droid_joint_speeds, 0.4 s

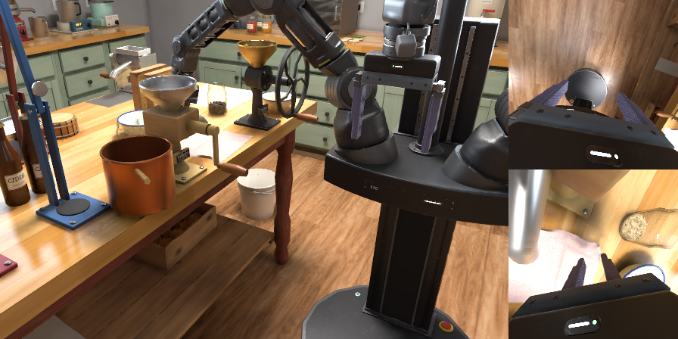R joints 46 19 -47 92 24 44 -139, 126 -748 941, 7 -21 -98, 61 -77 21, 36. L joints -70 19 -34 97 -6 79 38, 391 -16 1145, 0 0 -100, 0 -100 0, 110. Torso joints 582. Camera 1106 127 1427, -77 -45 -45, -51 86 0

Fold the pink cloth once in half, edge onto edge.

[-0.01, -0.02, -0.02, 0.01, -0.01, 0.02, 0.08, 0.67, 0.00, 0.00, 0.00, 0.00, 0.00, 0.00, 0.00, 0.00, 0.001]
